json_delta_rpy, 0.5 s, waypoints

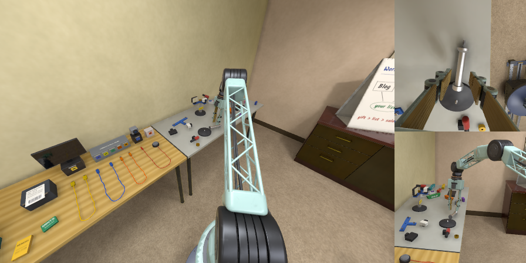R 713 -751 90, 4 19 -98, -97 25 1, 48. Camera 42 149 812, 57 -55 -61, -69 -72 0

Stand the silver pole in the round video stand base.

{"arm": {"position": {"x": -2.6, "y": -6.8, "z": -6.9}, "rotation": {"roll": 5.0, "pitch": -1.8, "yaw": -0.1}}}
